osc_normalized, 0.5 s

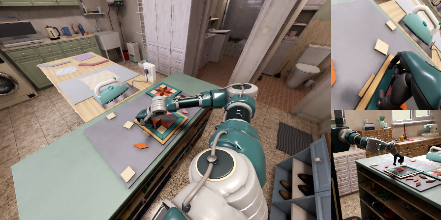R 470 -294 45, -1 0 -100, 99 16 -1, 35, tips 15 13 110, 15 81 111, 6 43 72, -10 40 62, -22 40 57. Base. Head -48 44. Camera 107 -67 574, 48 -54 -70, -75 -66 0

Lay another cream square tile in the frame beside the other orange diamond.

[0.529, 0.309, -0.092, -0.004, -0.003, 0.225, 0.29, 0.000, 0.000, 0.000, 0.000, 0.000, 0.000, 0.000, 0.000, 0.000, 0.000, -0.001, 0.013, -0.004, -0.007, 0.008, 0.000, 0.000, 0.000, 0.000, 0.000]
